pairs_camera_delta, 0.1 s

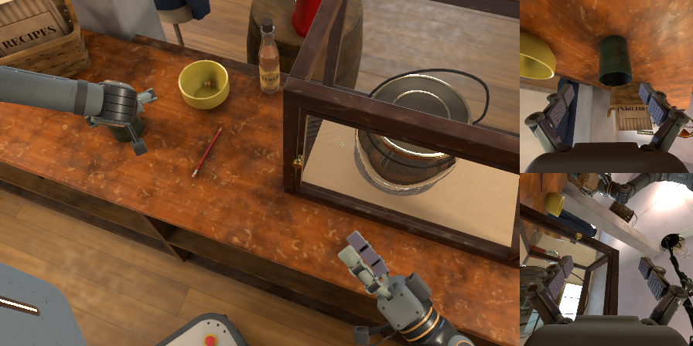R 140 110 657, -64 -75 17, -31 4 -95, 106. L -300 -142 905, -25 -11 96, -88 44 -18, 106. Camera 878, -5 -45 -89

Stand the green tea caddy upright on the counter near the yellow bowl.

done
